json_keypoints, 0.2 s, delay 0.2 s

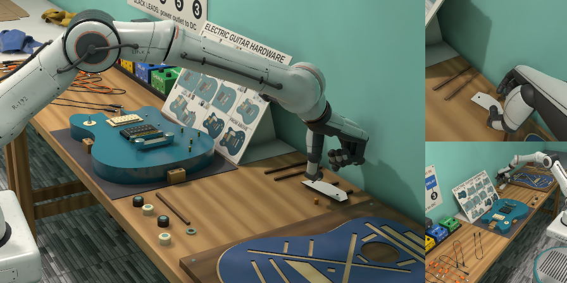R 835 -149 847, 5 2 -100, 97 25 5, 22, tips 23 36 158, 24 96 157, 9 62 105, -14 57 94, -30 55 84. Base. Camera 3 -1236 1520, 40 82 -41, 90 -43 2
{"arm": {"points": [829.8, -151.1, 967.1, 815.0, -154.5, 846.2, 855.6, -143.8, 848.2], "thumb": [23.3, 35.9, 157.8], "index": [23.8, 96.3, 156.9], "middle": [8.8, 62.2, 105.4], "ring": [-13.7, 57.2, 93.8], "little": [-30.1, 55.4, 84.4]}, "base": [0.0, 0.0, 0.000]}

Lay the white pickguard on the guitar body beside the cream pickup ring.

{"arm": {"points": [829.7, -150.9, 961.0, 813.1, -154.8, 840.0, 857.4, -143.1, 842.3], "thumb": [23.9, 33.3, 154.6], "index": [23.4, 99.1, 156.2], "middle": [8.8, 61.8, 105.1], "ring": [-13.8, 57.1, 93.4], "little": [-29.9, 55.0, 84.0]}}
